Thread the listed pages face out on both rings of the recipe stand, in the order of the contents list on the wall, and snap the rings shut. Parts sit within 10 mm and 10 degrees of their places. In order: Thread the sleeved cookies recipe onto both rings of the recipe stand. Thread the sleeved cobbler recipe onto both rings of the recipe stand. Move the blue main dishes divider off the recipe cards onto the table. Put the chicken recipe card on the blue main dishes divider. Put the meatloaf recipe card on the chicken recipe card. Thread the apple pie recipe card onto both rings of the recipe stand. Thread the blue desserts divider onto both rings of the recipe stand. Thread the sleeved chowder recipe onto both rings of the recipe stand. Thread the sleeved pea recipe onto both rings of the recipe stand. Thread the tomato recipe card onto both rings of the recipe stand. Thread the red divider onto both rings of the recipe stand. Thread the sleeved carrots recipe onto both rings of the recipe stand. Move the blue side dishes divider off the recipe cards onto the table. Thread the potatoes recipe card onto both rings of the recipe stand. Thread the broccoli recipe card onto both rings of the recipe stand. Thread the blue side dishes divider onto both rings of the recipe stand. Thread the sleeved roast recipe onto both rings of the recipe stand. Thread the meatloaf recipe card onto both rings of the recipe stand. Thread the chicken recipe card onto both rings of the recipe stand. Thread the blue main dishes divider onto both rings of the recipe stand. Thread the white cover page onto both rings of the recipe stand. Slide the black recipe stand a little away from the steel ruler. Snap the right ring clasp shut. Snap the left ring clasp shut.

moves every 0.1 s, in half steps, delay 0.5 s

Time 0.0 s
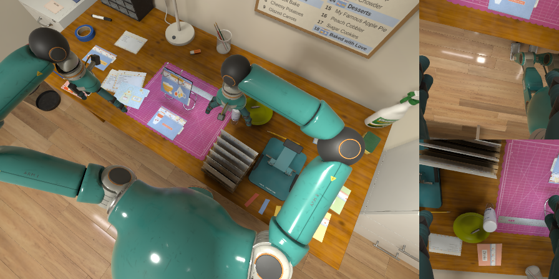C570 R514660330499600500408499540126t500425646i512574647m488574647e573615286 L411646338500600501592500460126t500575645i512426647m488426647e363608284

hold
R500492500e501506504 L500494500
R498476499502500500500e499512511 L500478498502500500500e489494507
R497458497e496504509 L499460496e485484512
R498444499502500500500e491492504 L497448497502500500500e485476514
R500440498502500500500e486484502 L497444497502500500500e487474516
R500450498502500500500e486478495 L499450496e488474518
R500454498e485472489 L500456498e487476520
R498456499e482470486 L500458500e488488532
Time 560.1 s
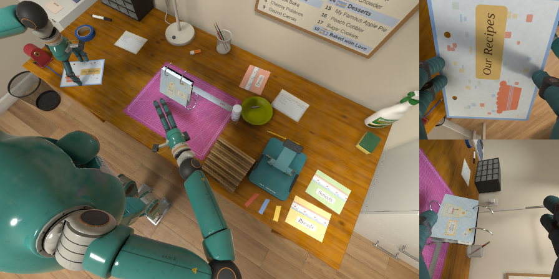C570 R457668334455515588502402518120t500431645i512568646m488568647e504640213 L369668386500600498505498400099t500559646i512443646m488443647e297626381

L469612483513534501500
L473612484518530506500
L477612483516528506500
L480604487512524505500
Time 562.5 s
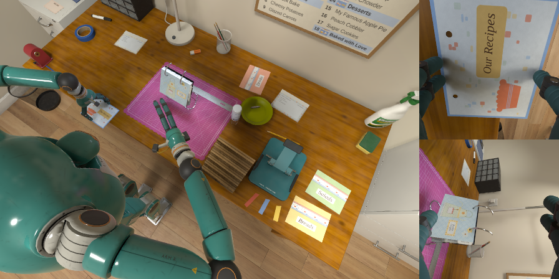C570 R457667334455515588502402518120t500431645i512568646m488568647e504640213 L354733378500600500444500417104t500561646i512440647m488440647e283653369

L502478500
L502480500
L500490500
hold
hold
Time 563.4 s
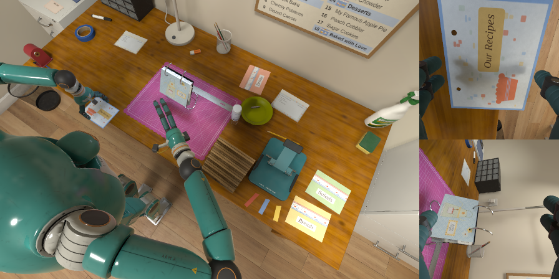C570 R457667334455515588502402518120t500431645i512568646m488568647e504640213 L354729378500600500444500417105t500562646i512439647m488439647e282650370

R490492606482542494500e497574631 L475492475527506475500i500505500m500504500
R492492612482548492500e481568660 L476502477530506472500t500499500i500505500m500504500
R490492606485554491500e461568669 L474506478532506471500t500498500i500505500m500504500
R487494594492558492500e438568667 L474508478531506469500t500497500i500505500m500504500
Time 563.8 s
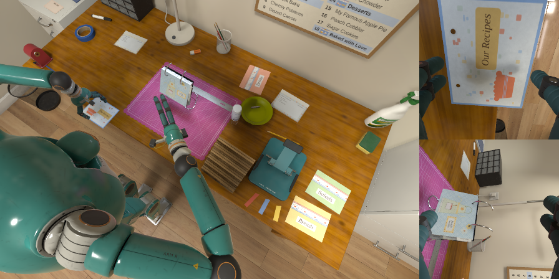C570 R457667340463518591503402521120t500431645i512568646m488568647e504644216 L353727377504600505444507418096t500556646i512443647m488442647e279648368

R485494585500558492500e421558657 L476508479531508469500t500497500i500505500m500504500
R485496578504556491500e410540641 L477508481532508471500t500497500i500505500m500504500
R488498582503554489500e402520635 L477508481532506471500t500497500i500505500m500505500
R491498587501552489500e399500623 L477508481532506471500t500496500i500505500m500505500e458524426
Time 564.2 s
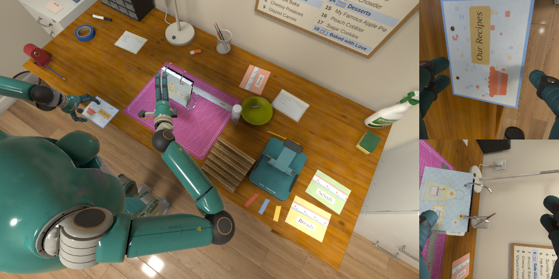C570 R456666362494530595507405531120t500431645i512568646m488568647e503659241 L348725373523594525444534424090t500555646i512448647m488447647e268639360

R501506582500538492500e421488593 L479508481532506471500t500496500i500505500m500505500e457538404
R517510572499522496500e452484556 L479506483532506473500t500496500i500505500m500505500e457550381
R525516556500510498500e476488529 L480508485529506476500t500496500i500505500m500505500e467556370
R514510538 L482510488526504479500i500505500m500505500e481552387
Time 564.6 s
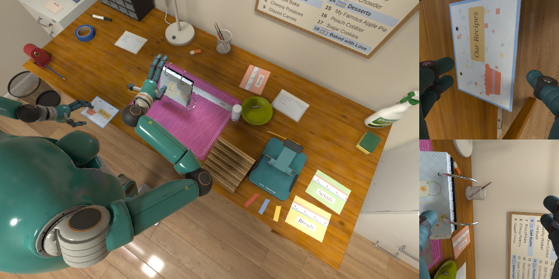C570 R454665380534530589513405527120t500431645i512568646m488568647e488670274 L343727369544579543451561438082t500552646i512454647m488451647e258636349

R502506524 L485512491524504481500t500496500i500505500m500505500e496542427
R498504515 L488514493526504479500t500496500i500505500m500505500e504532474
R498504509 L490522494528506474500t500495500i500505500m500505500e514542505
R497494497 L498524499534508471500t500495500i500505500m500505500
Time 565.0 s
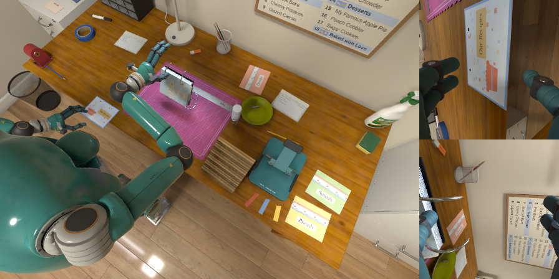C570 R457667396555529578515404525120t500431645i512568646m488568647e472669294 L339728365560557556464582455072t500547646i512460647m488457647e249643329

R493492479 L504528499534508471500t500495500i500505500m500505500
R485492456 L511528503528508474500t500495500i500505500m500505500
R471482435500496500500 L520522513523506478500t500495500i500505500m500505500
R471484419504486501500e537520458 L528516522515504486500t500495500i500505500m500505500
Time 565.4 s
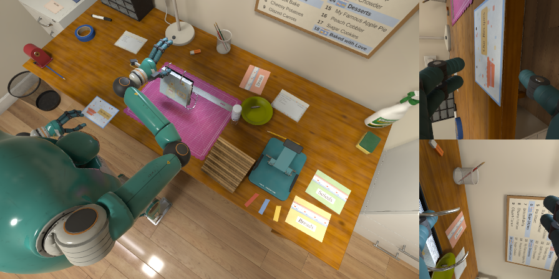C570 R457668400556528578515404524120t500431645i512568646m488568647e470668297 L335731363569536562476593472061t500543646i512465647m488463647e247652313

R487492408511468501500e571524416 L534508526507502494500t500495500i500505500m500505500
R504502404519456501500e593524373 L531502525t500495500i500505500m500506500
R516506409525452502500 L526498520t500495500i500505500m500506500
R518510411523450502500 L516498513t500494500i500505500m500505500
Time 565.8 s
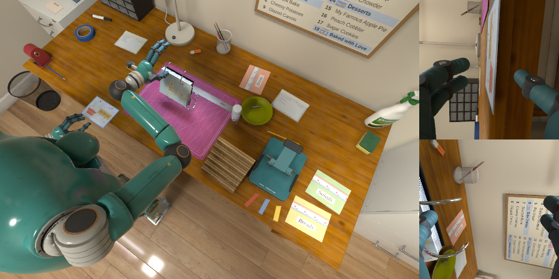C570 R454666394555528578515404524120t500431645i512568646m488568647e470668296 L337736364577507563495600495050t500537646i512471647m488468647e253666315

R517510407519446501500 L506500507t500494500i500505500m500506500
R516510403511444501500e568436323 Lt500494500i500505500m500506500
R515510399499444502500e555400337 Lt500494500i500505500m500506500
R516510401490444502500e538384358 Lt500494500i500505500m500506500
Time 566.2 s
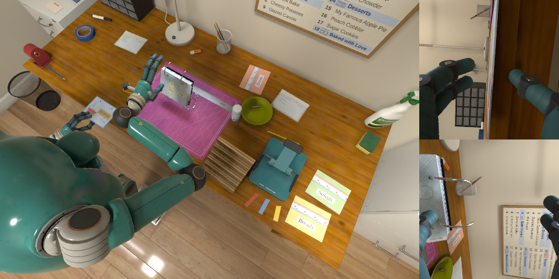C570 R452664375534520592510402517120t500431645i512568646m488568647e483673279 L343737369579500562500600500038t500531646i512477647m488474647e258675317

R515508405488446503500e517390380 Lt500494500i500505500m500506500
R513510420490454502500 Lt500494500i500505500m500506500
R512502443496466501500 Lt500494500i500505500m500506500
R509504469499480502500 Lt500494500i500505500m500506500
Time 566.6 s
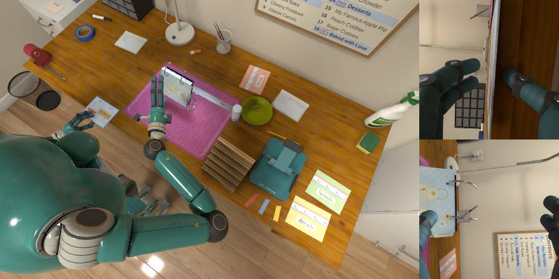C570 R454666356496509599506401510120t500431645i512568646m488568647e499667242 L345737370578500562500600500025t500524646i512483647m488481647e259676318

R505502488 Lt500494500i500505500m500506500
R501500498 Lt500494500i500505500m500505500
Lt500494500i500504500
Lt500498499i500502499m500503499
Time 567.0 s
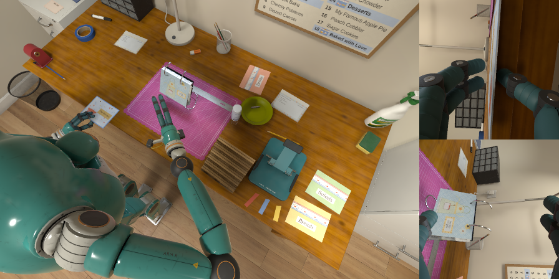C570 R456667337461516591502402518120t500431645i512568646m488568647e503646216 L345737370578500562500600500011t500516646i512488647m488488647e259676318

Lt500492496i500506497m500507496
Lt500487493i500511495m500512494
Lt500484491i500512494m500513493
Lt500484492m500513494
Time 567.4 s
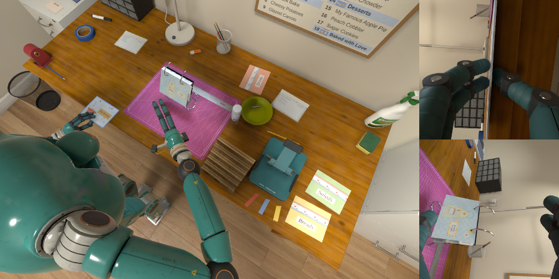C570 R456668334456516588502402519120t500431645i512568646m488568647e503644212 L345737370578500562500600500000t500510646i512494647m488494647e259676318

hold
hold
L497486497
L496466491
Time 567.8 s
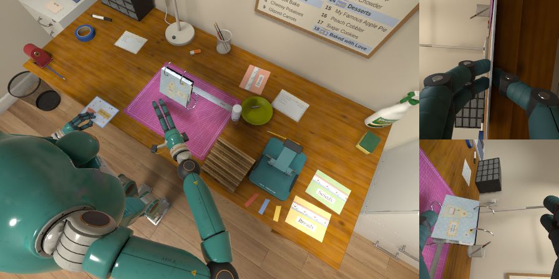C570 R456668334456516588502402518120t500431645i512568646m488568647e502644212 L345737370578500562500600500000t500509645i512495646m488495646e259676318

L499440488498500500500
L511420493496498501500
L541410514490494502500e480462485
L571412533486492502500
L576422538486490495500
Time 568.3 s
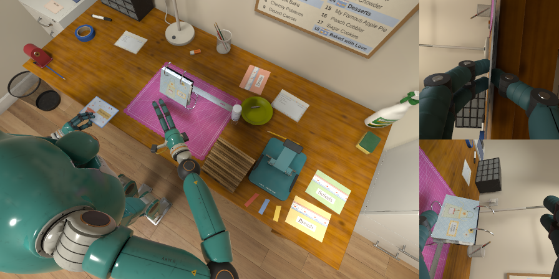C570 R456668334456516588502402518120t500431645i512568646m488568647e502644212 L344735369578500562500600500000t500508645i512495646m488495646e259675318

L570432538488486493500e524556457
L564436539489484490500e539574453
L567434543493486487500e548570496
L573436549495486487500
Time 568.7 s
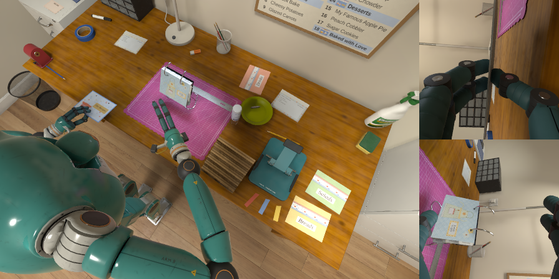C570 R456668334456515588502402518120t500431645i512568646m488568647e502644212 L350718371576505565498600494000t500508645i512495646m488495646e253665316

L581438558493488487500
L588436562493490489500
L593438563496492493500e582530619
L597438564497496495500e593518621
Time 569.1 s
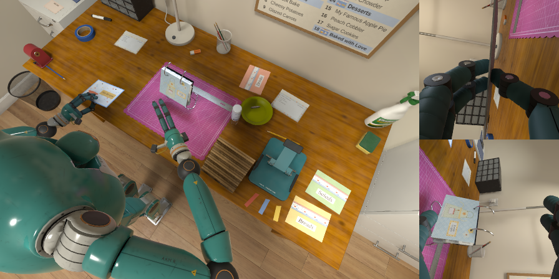C570 R456668334456516588502402518120t500431645i512568646m488568647e503644212 L365704379570506572506599486000t500508645i512495646m488495646e257676308

L599438563494500500500e595500620
L602440560491504504500e597482620
L605436554486510512500e596454626
L607436545482514517500e594428624
